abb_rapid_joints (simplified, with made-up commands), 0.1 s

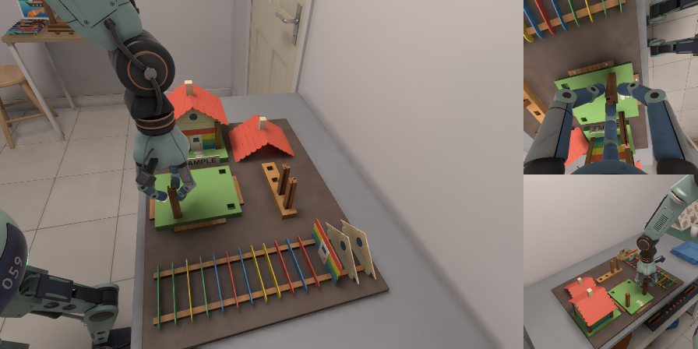R joints -9 18 127 -8 28 -120, 364 47 913, 1 -4 -100, -72 69 -4, 22, tips 0 -18 147, 16 10 146, -17 10 146. Torso joints 283. Base. Camera 409 -334 1320, 25 67 -70, 96 -27 8
MoveAbsJ [-8.8,17.9,126.9,-8.0,27.8,-120.3], v10, fine, tool0;
g_MoveTo 22.2;
Set_thumb [0.0,-18.2,146.9];
Set_index [16.5,10.1,146.2];
Set_middle [-17.2,9.9,146.5];
Set_torso [283.2];
Set_base [0.0,0.0,0.0];

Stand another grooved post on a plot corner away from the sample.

g_MoveTo 32.7;
Set_thumb [0.0,-24.6,146.9];
Set_index [21.1,12.3,146.3];
Set_middle [-21.8,12.1,146.5];
